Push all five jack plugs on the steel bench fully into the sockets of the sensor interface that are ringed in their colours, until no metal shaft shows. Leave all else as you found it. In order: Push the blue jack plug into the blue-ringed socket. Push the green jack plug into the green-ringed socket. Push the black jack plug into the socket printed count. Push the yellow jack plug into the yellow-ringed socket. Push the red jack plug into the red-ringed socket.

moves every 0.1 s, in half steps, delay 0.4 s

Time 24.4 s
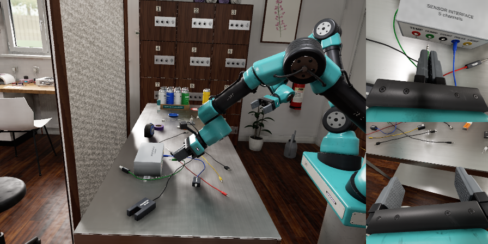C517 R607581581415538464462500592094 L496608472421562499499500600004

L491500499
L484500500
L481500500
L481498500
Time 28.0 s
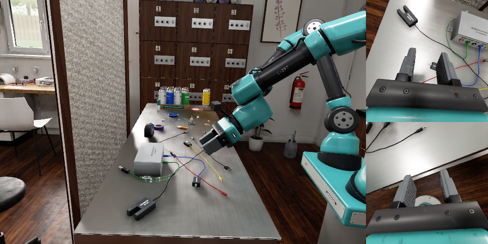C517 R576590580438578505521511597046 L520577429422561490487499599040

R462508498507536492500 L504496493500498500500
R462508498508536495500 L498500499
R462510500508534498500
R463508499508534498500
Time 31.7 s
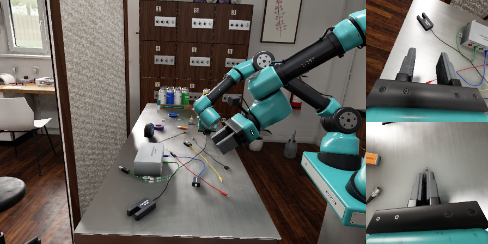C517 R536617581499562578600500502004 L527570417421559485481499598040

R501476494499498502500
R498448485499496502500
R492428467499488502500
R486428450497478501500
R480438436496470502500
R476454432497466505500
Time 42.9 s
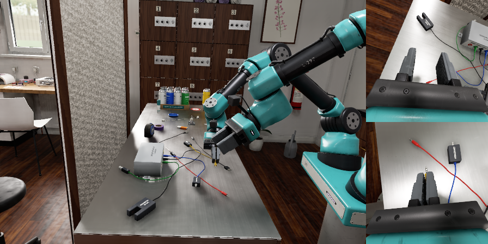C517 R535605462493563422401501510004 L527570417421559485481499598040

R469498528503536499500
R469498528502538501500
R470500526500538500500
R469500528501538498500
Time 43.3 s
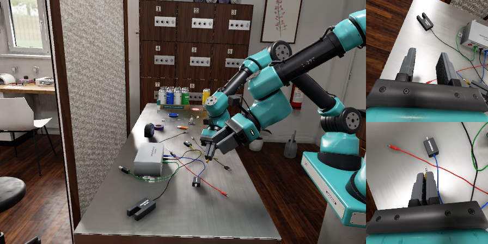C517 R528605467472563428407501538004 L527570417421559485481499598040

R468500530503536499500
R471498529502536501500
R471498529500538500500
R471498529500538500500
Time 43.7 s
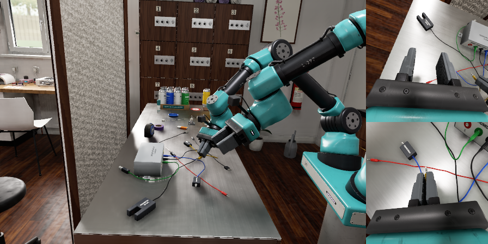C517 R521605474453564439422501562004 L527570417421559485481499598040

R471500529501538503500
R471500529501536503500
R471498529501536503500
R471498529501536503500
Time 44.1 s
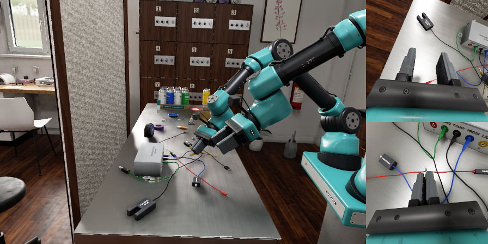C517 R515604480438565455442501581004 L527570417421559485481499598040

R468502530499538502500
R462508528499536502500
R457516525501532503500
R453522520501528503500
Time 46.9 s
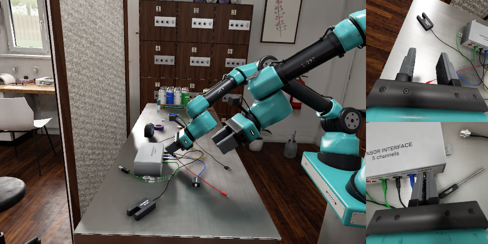C517 R487611494425566499499500600004 L527570417421559485481499598040

hold
L506494478500496500500
R500500500500500500513 L512488453499492502500
L518482436500488504500
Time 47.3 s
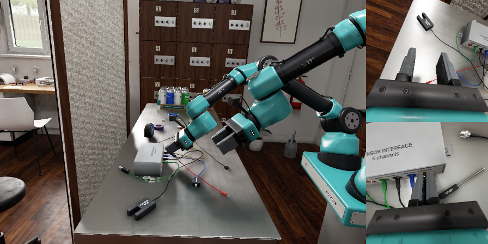C517 R487611494424565499499500600004 L527570417421559485481499598040

R503496499 L519480430500486504500
R518480497500498500500 L517482438501488503500
R535462496500494500540 L513488456501492503500
R546456481499484502540 L507492476499496502500
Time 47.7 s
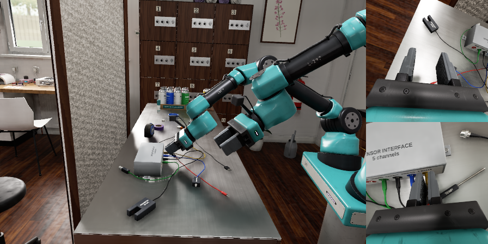C517 R487611494424565499499500600012 L529568410421558482477499597040

R549460469498474503534
R541476459498468503500
R530490458498464503500
R526500457495464504500
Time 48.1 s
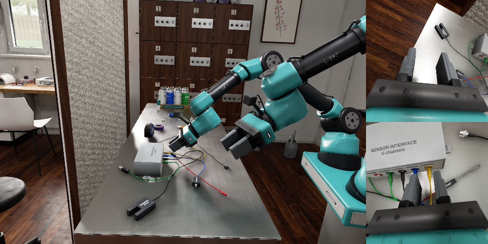C517 R493605493424564496495500600030 L532565398421556476470498595040

R525498459495464504500
R527498456496464502500
R526496457495464504500
R527498456496464502500
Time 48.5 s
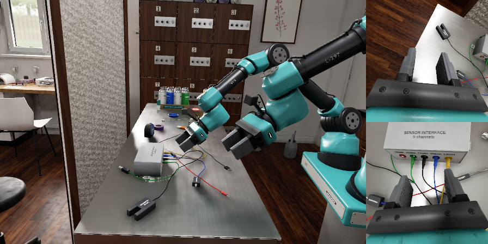C517 R501601484425562476471501596059 L532565398421556476470498595040

R528500458496464502500
R529500457496462502500
R528500458498464503500
R529498457498464503500
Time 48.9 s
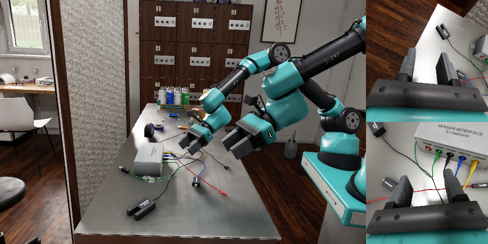C517 R507600474433559455446503584059 L532565398421556476470498595040

R528498458496464502500
R527498460497464501500
R529498459499464502500
R529498459499464502500
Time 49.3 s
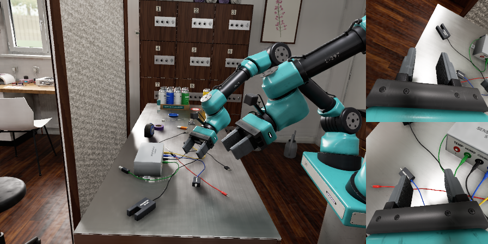C517 R513600465447556437425503566059 L532565398421556476470498595040

R528498461499464502500
R528498461499462502500
R530498462501464503500
R528500461501464503500
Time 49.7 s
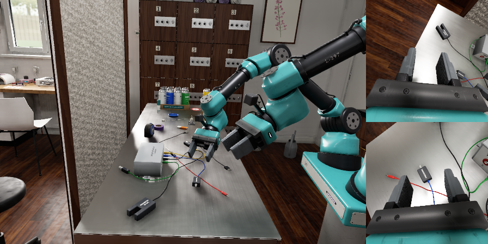C517 R519599456465555424410503543059 L532565398421556476470498595040

R530500462502464501500
R530502462503464502500
R529502464503464502500
R528504466503464502500
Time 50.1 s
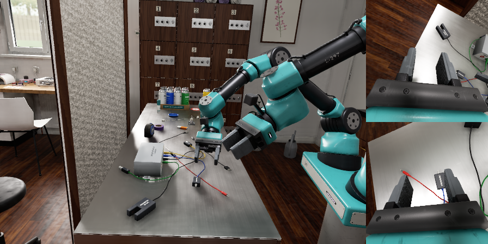C517 R525599447487554417401501517059 L532565398421556476470498595040

R529508464506464501500
R528512466508464502500
R527518467506466501500
R520524475503474502500
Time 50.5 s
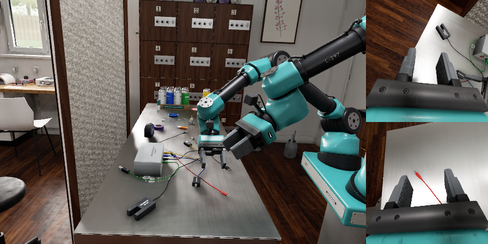C517 R531599439509556418401500490059 L532565398421556476470498595040

R514528485503484502500
R507518492502492501500
hold
hold
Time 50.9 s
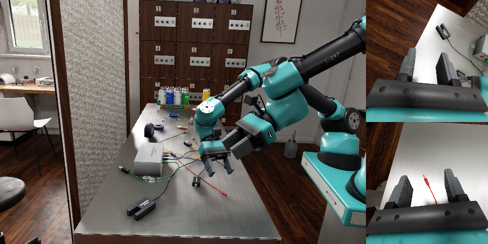C517 R537602432529560425407500464059 L532565398421556476469498595040

R500500500
R500504500500500500461
R501520503
R501536503500502500500
R501540503
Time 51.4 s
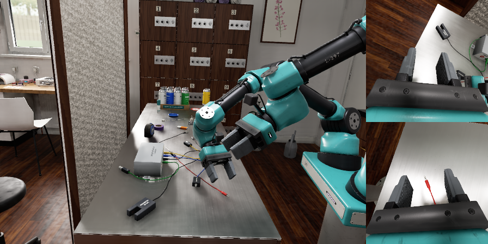C517 R538605430532561428409500459059 L532565398421556476470498595040

R501532503
R502530501
R500526500
R500514500
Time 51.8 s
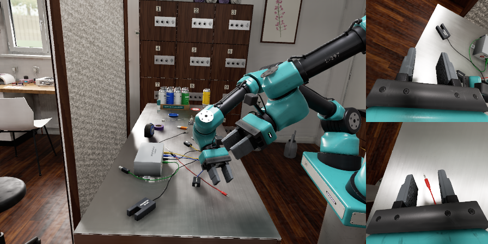C517 R538610431532561427408500460035 L532565398421556476470498595040

hold
R500500500
R500500500500500500480
hold
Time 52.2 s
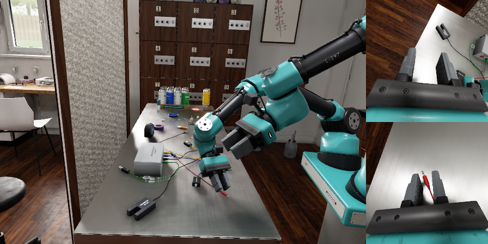C517 R539616431532561427408500460020 L532565398421556476470498595040

R500500500
hold
hold
hold
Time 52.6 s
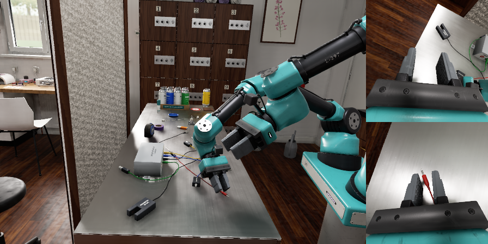C517 R539617431532561427408500460019 L532565398421556476470498595040

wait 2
R495472504500502500500
R489444510500506500500
R483430516497516501500
R478434517496526500500
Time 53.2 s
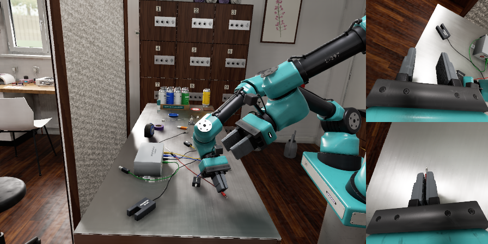C517 R539617431532561427408500460003 L532565398421556476470498595040

R475448518495534501500
R476470516495536501500
R473480517496536502500
R473480517497538501500
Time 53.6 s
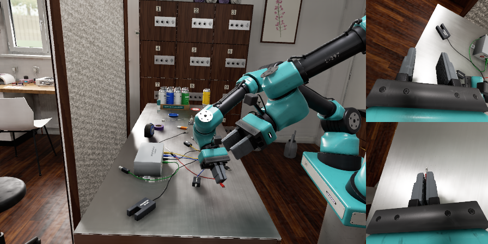C517 R537607433527560425406499465003 L532565398421556476470498595040

R476482516497538501500
R478486517497538501500
R475488518497538501500
R474488519498536499500
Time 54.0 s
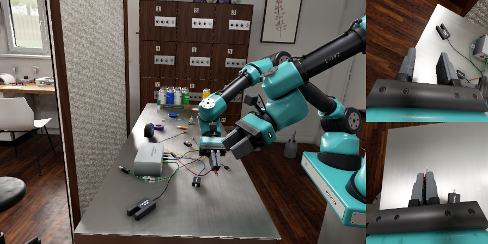C517 R531599437506558419400497491003 L532565398421556476470498595040

R474490519498536499500
R476492520498538499500
R476496520498538499500
R476496520501538498500
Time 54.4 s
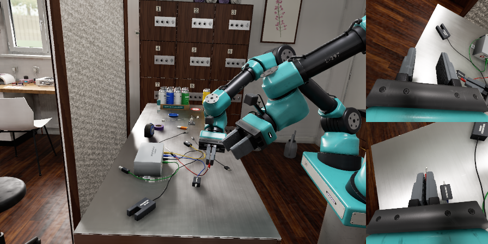C517 R526596440482556419402497520003 L532565398421556476470498595040

R475500522501538498500
R478500521501536498500
R477504523501538498500
R476504520501538498500
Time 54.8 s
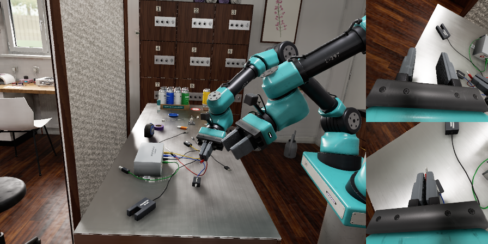C517 R521594445460555427412499547003 L532565398421556476470498595040

R477508523501538498500
R477508523501538498500
R477512523499538497500
R479514523499536497500
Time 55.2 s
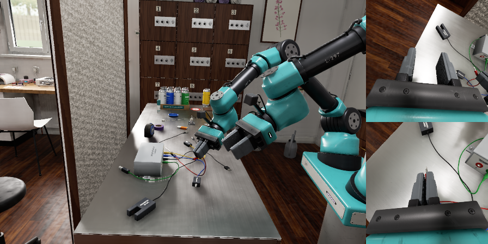C517 R515594450442557441428499570003 L532565398421556476470498595040

R478516524502536497500
R478518524502538497500
R476522525501538498500
R472526523501536498500
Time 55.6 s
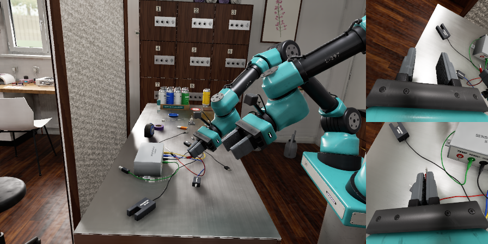C517 R510596455429558460451500587003 L532565398421556476470498595040

R464534520501532498500
R455542517501528498500
R454540510501518498500
R460532504500508500500
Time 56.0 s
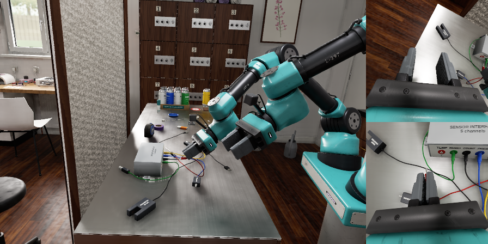C517 R505600460422560482478500597003 L532565398421556476470498595040

R478516501
R493504500
hold
hold
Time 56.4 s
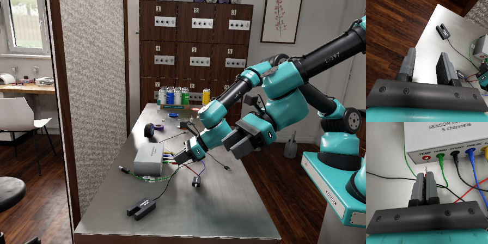C517 R496608464421561498498500600003 L532565398421556476470498595040

R491502499
R485502498
R482502499
R482500499
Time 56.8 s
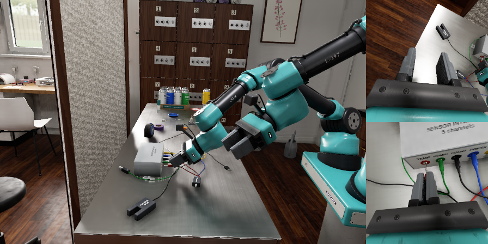C517 R493610464421561499498500600003 L532565398421556476470498595040

R481500500
R479500499
R479500499
R477500500
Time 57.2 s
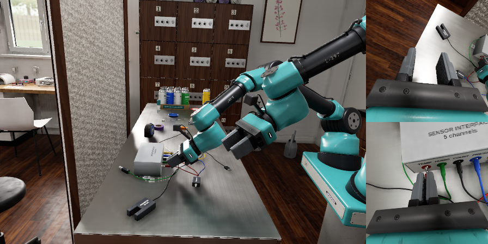C517 R490611464421561499498500600003 L532565398421556476470498595040

R486500501
R499502502
R502502501
hold
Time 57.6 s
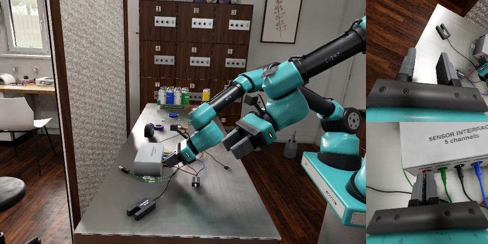C517 R488611464421562499499500600004 L532565398421556476470498595040

hold
R500502500500502500513
hold
hold
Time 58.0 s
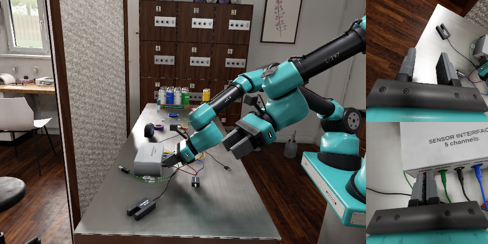C517 R488611464420561499498500600004 L532565398421556476470498595040

hold
R503496499
R516480500
R532462501501500498540
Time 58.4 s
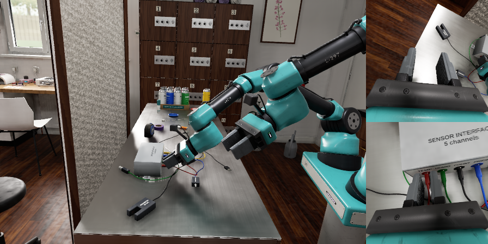C517 R488611464420561499499500600017 L532565398421556476470498595040

R549446500501500498540
R562438502500500500540
R569434502500500500540
R572436501499500497540
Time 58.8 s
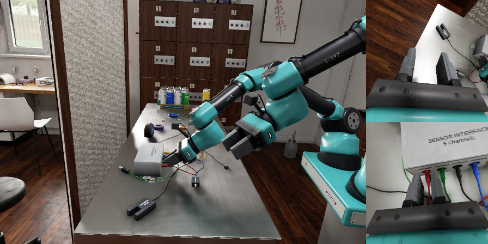C517 R490608464420561499499500600017 L532565398421556476470498595040

R569438502499500497540
R563444503500500500538
R551456501
R538470500
